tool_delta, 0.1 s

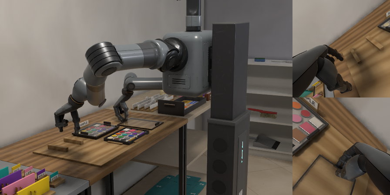R -132 577 2116, 27 95 -13, -85 30 44, 9, tips 17 34 124, 25 60 125, 6 59 125, -13 40 67. L -336 481 1585, 0 100 0, 90 0 -43, 47, tips 17 -4 124, 27 -89 125, 6 -44 75, -13 -40 67. Base. Camera 611, 0 21 98, 100 1 0

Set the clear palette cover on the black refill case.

R500500500500500500495t500500500i499493500m500494500r500500499 L500500500500500500501t500500500i500500500m500500500r500500500 B500500500
